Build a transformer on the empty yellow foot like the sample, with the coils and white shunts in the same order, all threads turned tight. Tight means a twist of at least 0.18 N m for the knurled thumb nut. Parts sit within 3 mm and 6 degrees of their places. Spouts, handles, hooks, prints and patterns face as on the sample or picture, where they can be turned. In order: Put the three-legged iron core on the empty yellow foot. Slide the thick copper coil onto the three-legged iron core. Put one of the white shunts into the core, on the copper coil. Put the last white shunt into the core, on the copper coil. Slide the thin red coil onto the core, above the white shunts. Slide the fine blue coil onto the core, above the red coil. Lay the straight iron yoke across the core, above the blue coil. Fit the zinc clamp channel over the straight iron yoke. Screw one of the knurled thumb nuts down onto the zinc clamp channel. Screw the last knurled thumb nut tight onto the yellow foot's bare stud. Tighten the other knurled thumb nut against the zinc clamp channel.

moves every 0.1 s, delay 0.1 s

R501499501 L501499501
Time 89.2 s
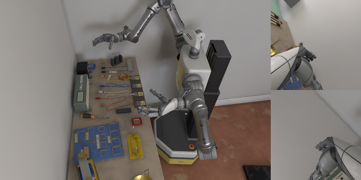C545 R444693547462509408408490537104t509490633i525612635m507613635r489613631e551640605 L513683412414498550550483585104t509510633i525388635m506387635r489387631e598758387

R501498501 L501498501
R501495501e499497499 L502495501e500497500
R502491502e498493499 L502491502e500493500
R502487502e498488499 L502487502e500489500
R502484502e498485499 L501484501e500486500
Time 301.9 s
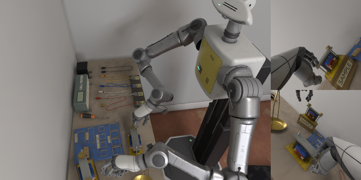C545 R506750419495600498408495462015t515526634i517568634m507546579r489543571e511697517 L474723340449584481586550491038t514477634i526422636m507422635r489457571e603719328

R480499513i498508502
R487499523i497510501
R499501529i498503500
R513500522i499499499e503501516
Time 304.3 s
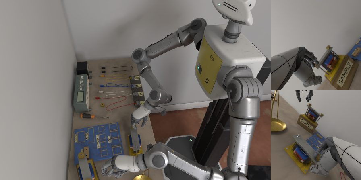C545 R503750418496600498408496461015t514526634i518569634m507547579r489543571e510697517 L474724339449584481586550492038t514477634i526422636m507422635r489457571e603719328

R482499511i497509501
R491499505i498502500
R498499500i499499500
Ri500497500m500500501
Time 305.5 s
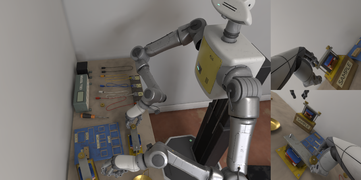C545 R497750421495600498408495462019t514526634i516576636m507546580r489543571e510695520 L474723340449584481586550491038t514477634i526422636m507422635r489457571e603719328

hold
R504499503
R507499506
R509499514
R510499521
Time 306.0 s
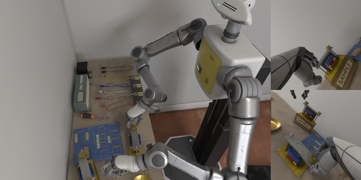C545 R499750422495600498408495462020t514526634i516577636m507546580r489543571e510696522 L474723340449584481586550491038t514477634i526422636m507422635r489457571e603719328

R517499517e503502513
R524499509i501495499e503505503
R521499506i501495499e503505501
R512499506i501495499e502502505
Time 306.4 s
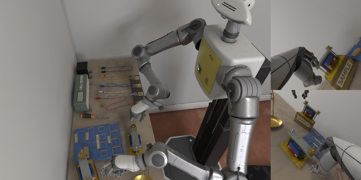C545 R506750428495600498408495462019t514526634i516576636m507547580r489543571e512698526 L474723340449584481586550491038t514477634i526422636m507422635r489457571e603719328

R494499507i500499500e499495508
R479500505i500501500e496490508
R474499497e494490500
R477499488e493493490
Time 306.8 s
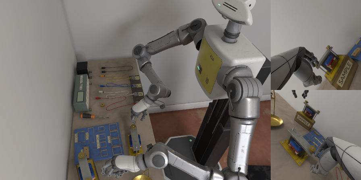C545 R501750430495600499408495462019t514526634i517575635m507547580r489543571e511695527 L474723340449584481586550491038t514477634i526422636m507422635r489457571e603719328

R488499479e495498480
R498498476e497501477
R503498484e499502484
Re499501494
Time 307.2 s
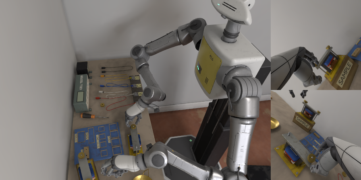C545 R497750421496600499408496462019t514526634i517575635m507547580r489543571e510695519 L474723340449584481586550491038t514477634i526422636m507422635r489457571e603719328

hold
hold
hold
Lt499504501i499495501m499504498
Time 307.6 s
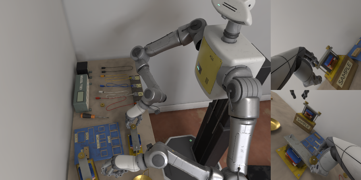C545 R497750421495600498408495462019t514526634i517575635m507547580r489543571e509695519 L474723340449584481586550491038t514477634i526422636m507422635r489457571e603719328

Lt498514502i497484502m498518486
Lt496525501i494474501m499529467
Lt496527498i493475498m501525457
Lt497519497i493483496m501512465
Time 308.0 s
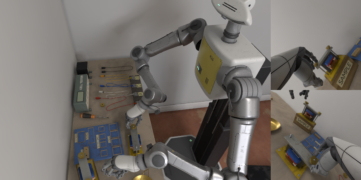C545 R497750420495600499408495462019t514526634i517575635m507547580r489543571e509695519 L474723340449584481586550491057t511496636i522399638m505447610r489457571e603719328

hold
Lm500501493
Lm500499495
Rt500498500i500502500 Lt500497500i500501500
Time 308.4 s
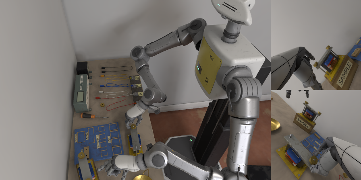C545 R497750421495600498408495462019t514526634i517575635m507547580r489543571e509695519 L474723340449584481586550491071t509509633i516391635m506454583r489457571e603719328

Lt501494500i500504500
Lt501491500i500506500
Lt502490500i500506499
Lt502490500
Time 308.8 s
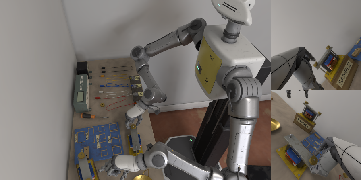C545 R497750421495600498408495462022t514524634i517577635m507547580r489543571e509695519 L474723340449584481586550491059t510501634i516400638m506453580r489457571e603719328

Lt502490501
Lt502490501i500503499
Lt502489500i500507499
Lt502491500i500510500
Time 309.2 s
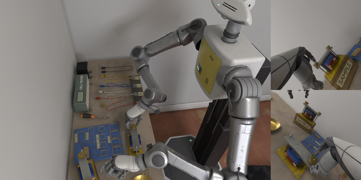C545 R497750421495600498408495462022t514524634i517577635m507547580r489543571e509695519 L474723340449584481586550491044t512489634i516404636m506453580r489457571e603719328

Lt502492500i500510500
Lt500498500i500511500
Lt500499500i500505500
Li500505500
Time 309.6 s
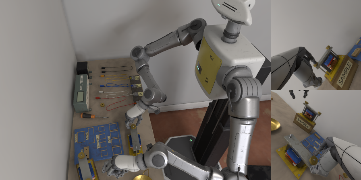C545 R497750421495600498408495462022t514524634i517577635m507547580r489543571e509695519 L474723340449584481586550491030t513481634i516417635m506453580r489457571e603719328

Lt500499500
Lt501497500
Li500504500
Lt501490498i501511498m500500497r500500498
Lt500499500i500501500m501500500r500500501
Li499497500m500500501r500500501
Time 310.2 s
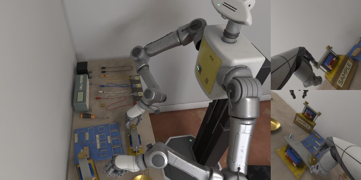C545 R497750421495600498408495462022t514524634i517577635m507547580r489543571e509695519 L474723340449584481586550491019t515474633i517426635m506453578r489457570e603719328

Lm500500502r500500501
L501499503
L499500510
R501498502 L497501519501501501500
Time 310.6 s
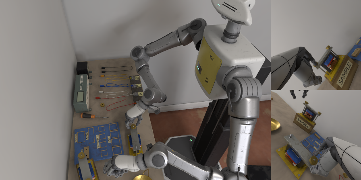C545 R497750421495600498408495462022t514524634i517577635m507547580r489543571e509695519 L474724340449584481586550491024t514478634i516421635m507453580r489457572e602720329

R500493504 L494503534503502501500
R499487510499500501500 L491505547504503501500
R497486526499500503500 L489506554505504501500
R495488543499500505500e503490542 L489507556505504501500
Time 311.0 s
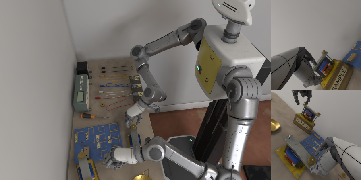C545 R497747423494600498408494462022t514524634i517577635m507547580r489543571e509693525 L470726356448584486585552491024t514478634i516421635m507453580r489457572e596726339

R494491553499500507500e507488552 L489506557504504502500
R494493556498500507500e512488555 L489506557505504502500
R493494556498500507500e516487556 L489507556505504501500
R493494555499500507500e519485555 L489507554505503501500
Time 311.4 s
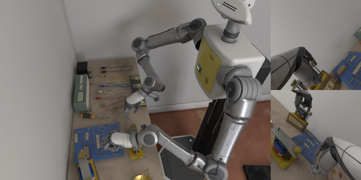C545 R493743445485599495409484462022t514524634i517577635m507547580r489543571e514689548 L465729379446584495584554490025t514478634i516421635m507453580r489457572e589733353

R493494555500500507500e523483554 L489508554504503500500
R493495556500500506500e526480553 L489509555503504499500
R493496555500501506500e528479550 L489510555503503497500
R493497555500501507500e530478546 L489511554503503496500e476501532
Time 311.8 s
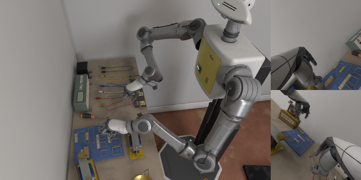C545 R489741468475597495411475462022t514524634i517577635m507547580r489543571e525681570 L460733403446584502584553489025t514478634i516421635m507453580r489457572e582737369

R493498554501500507500e532476542 L488511554502503494500e469493517
R493500554502500506500e532475538 L488513552500503493500e462487506
R493501553503501506500e531475533 L488514552500502491500e458483506
R493501553504501506500e530476528 L488515552500502490500e454478507
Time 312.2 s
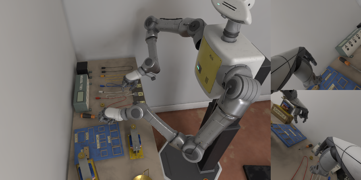C545 R486740492466594497413467462022t514524634i517577635m507547580r489543571e539670587 L455739426454589505588546486025t514478634i516421635m507453580r489457571e568732375

R493502553504501505500e528476524 L488515552499503489500e449472507
R493504553505501505500e526478520 L488516552498503488500e447467510
R493505552506501505500e523480516 L488516551498502487500e452468523
R493506552506501505500e522482513 L487516551499502487500e461473539
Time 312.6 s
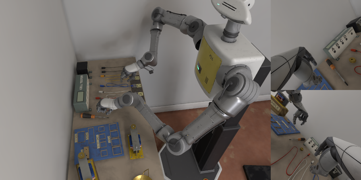C545 R482742515459591503415463461022t514524634i517577635m507547580r489543571e550661596 L450746449470595504594530483025t514478634i516421635m507453580r489457571e547720381

R493506553506502505500e520484511 L488515552499502487500e469476550
R493505553506502505500e517486509 L488516553499502488500e473473555
R494505552506501505500e515487507 L488517553498503488500e470463555
R494505548506501505500 L489519549498503489500e471456553
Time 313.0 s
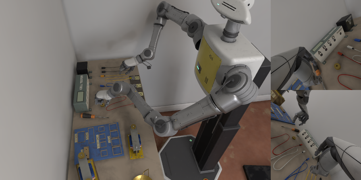C545 R478745538453587512417461460022t514524634i517577635m507547580r489543571e558654600 L445754471488599502597512480025t514478634i516421635m507453580r489457571e535708403

R495504536505501504500 L493521533499501492500e481464543
R497502523503501502500 L496521517501500496500e492479530
R500500509 L500514505e497491515
L501505499501500500500e498494507
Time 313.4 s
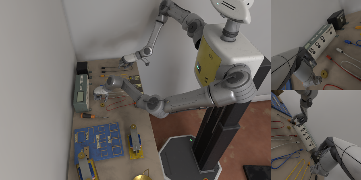C545 R476747552449584517419459458022t514524634i517577635m507547580r489543571e561652601 L442764484498600500598502478025t514478634i516421635m507453580r489457571e530698415

L502500498
hold
R501499500
hold
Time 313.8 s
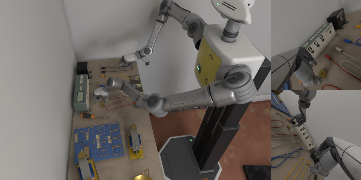C545 R476746552449584517419459458022t514524634i517577635m507547580r489543571e561652601 L442764484498600500598502478025t514478634i516421635m507453580r489457571e529698415

hold
hold
R501498497
R502498496 L502498498
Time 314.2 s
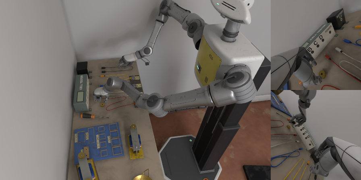C545 R476746552449584517419459458022t514524634i517577635m507547580r489543571e561652601 L442764484498600500598502478025t514478634i516421635m507453580r489457571e529698415

R502498496
hold
hold
hold
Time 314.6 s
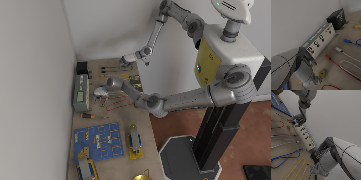C545 R476746551449584517419459458022t514524634i517577635m507547580r489543571e561652601 L442764484498600500598502478025t514478634i516421635m507453580r489457571e529698415

L502504499
L502510499e500497508
L503516499e500496510
L502519498e502496514
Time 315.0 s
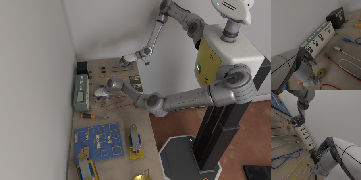C545 R476746551449584517419459458022t514524634i517577635m507547580r489543571e561652601 L442769484498600500598502478025t514478634i516421635m507453580r489457571e529698416

L502518498e503497516
L501512498e503498515
L502505499
hold
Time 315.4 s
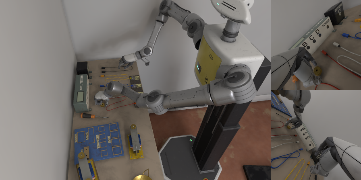C545 R476746551449584517419459458022t514524634i517577635m507547580r489543571e561652601 L442775484498600500598502478025t514478634i516421635m507453580r489457571e530697420

L502499498
Lt500497500i500501500
Lt501494500i500504500
Lt501494500
Lt501495500i500504500
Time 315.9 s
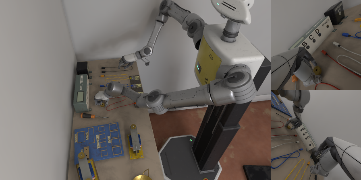C545 R476746551449584517419459458022t514524634i517577635m507547580r489543571e561652601 L442775484498600500598502478018t515473634i516424635m507453580r489457571e530697420

Lt501496500i500504500
Lt501496500i500504500
Lt501496500i500504500
Lt501496500i500504500
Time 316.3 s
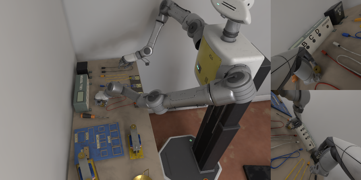C545 R476746551449584517419459458022t514524634i517577635m507547580r489543571e561652601 L442775484498600500598502478012t515469634i517427636m507453580r489457571e530697420

Lt500498499i500502499
Lt501493498i501508498m500500498r500500498
Lt501488496i502513496m500500496r500500497
Lt501487496r500500497
Lt501487496i502513496m500500497r500500497
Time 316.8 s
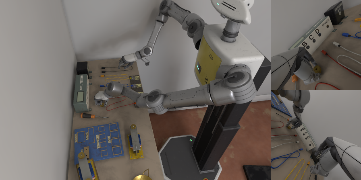C545 R476746551449584517419459458022t514524634i517577635m507547580r489543571e561652601 L442775484498600500598502478011t516468634i517429635m507453577r489457569e530697420

Lt501487497m500500497r500500497
Lt501487497i501512497m500500497r500500497
Lt501487496m500500497r500500497
Lt501486496m500500497r500499497
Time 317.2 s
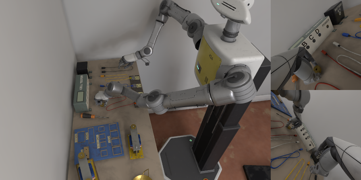C545 R476746551449584517419459458022t514524634i517577635m507547580r489543571e561652601 L442775484498600500598502478010t516468634i517429635m507453574r489457565e530697420

L502496498t501487496m500500497r500499497
L502489499t501488497i502513497m500500497r500499497e494493496
L502480499t501488497m500500497r500499498e487487488
L502466499t501488496m500499498e479475479
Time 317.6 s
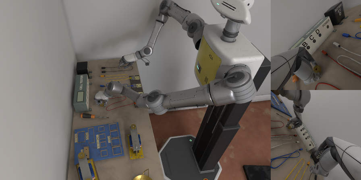C545 R476746551449584517419459458022t514524634i517577635m507547580r489543571e561652601 L442772484498600500598502478010t516467634i517429635m507453570r489455562e528695416

L502453498t501487496m500499498r500498499e473463475
L502445498t501487496e476460478
L503443497t501487496i501513496e481465481
L507444491500501499500t501487496e485470475
